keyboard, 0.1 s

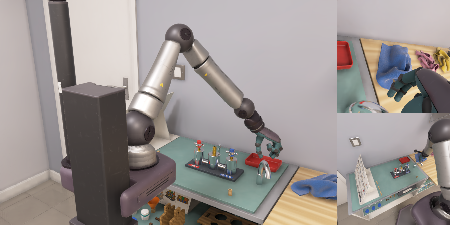R 385 558 1130, 0 100 0, 99 0 13, 31, tips 16 24 123, 24 70 125, 6 71 124, -10 40 64, -21 39 58. Base. Camera 724, 0 32 95, 100 1 0

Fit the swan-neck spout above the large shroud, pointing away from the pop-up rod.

> z5
